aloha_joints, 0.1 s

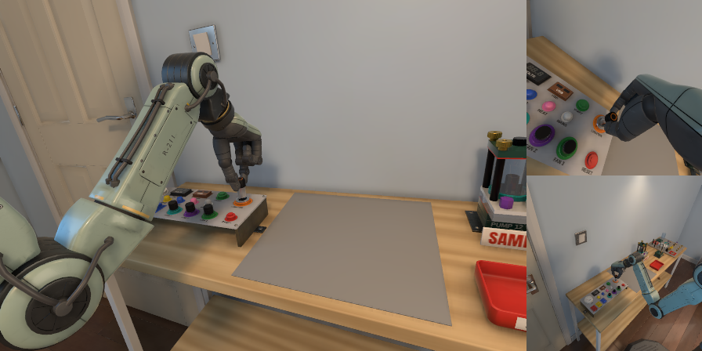R joints -14 12 121 6 -96 -8, 569 164 105, 0 0 -100, 91 42 0, 9, tips 20 36 148, 22 74 150, 8 54 76, -13 52 68. Torso joints 588. Camera 244 -345 333, 57 74 -35, 76 -64 -12
[-0.243, 0.208, 2.113, 0.112, -1.683, -0.143, 0.08, 0.020, 0.036, 0.148, 0.022, 0.074, 0.150, 0.008, 0.054, 0.076, -0.013, 0.052, 0.068, 0.588]

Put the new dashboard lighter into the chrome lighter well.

[-0.246, 0.202, 2.109, 0.110, -1.672, -0.142, 0.00, 0.021, 0.048, 0.145, 0.023, 0.063, 0.147, 0.008, 0.053, 0.077, -0.013, 0.051, 0.068, 0.588]
